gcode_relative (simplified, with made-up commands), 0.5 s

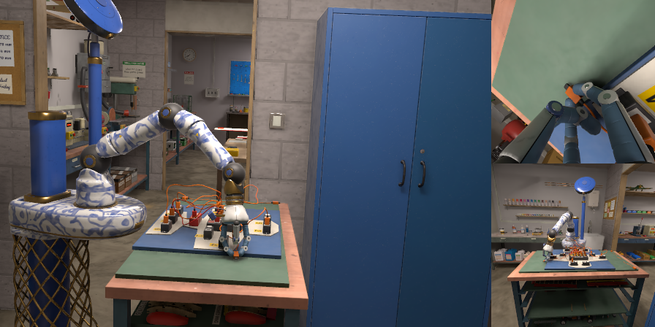R 660 -75 40, 18 -25 -95, -43 85 -31, 22, tips 0 29 102, 13 0 147, -14 3 147. Base. Camera 1186 -1442 555, -34 93 -15, 93 35 4

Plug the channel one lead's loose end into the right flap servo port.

G91 G1 X-0.1 Y-0.7 Z22.1 A0.6 B0.3 C0.0 S6.6
